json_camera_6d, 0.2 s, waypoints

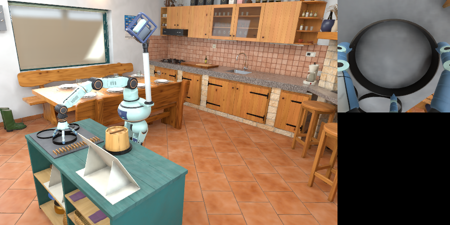R -846 211 1914, -3 94 33, -66 23 -71, 142, tips 0 -97 136, 84 48 136, -84 48 136. Base. Camera 897, 3 -94 -34
{"arm": {"position": [-0.846, 0.211, 1.914], "rotation": [0.747, 0.245, -0.618, -0.664, 0.228, -0.712], "gripper": 0.142, "thumb": [0.000, -0.097, 0.136], "index": [0.084, 0.048, 0.136], "middle": [-0.084, 0.048, 0.136]}, "base": [0.000, 0.000, 0.000]}

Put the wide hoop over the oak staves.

{"arm": {"position": [-0.845, 0.207, 1.913], "rotation": [0.747, 0.243, -0.619, -0.664, 0.230, -0.712], "gripper": 0.142, "thumb": [0.000, -0.084, 0.143], "index": [0.066, 0.038, 0.146], "middle": [-0.064, 0.038, 0.146]}, "base": [0.000, 0.000, 0.000]}
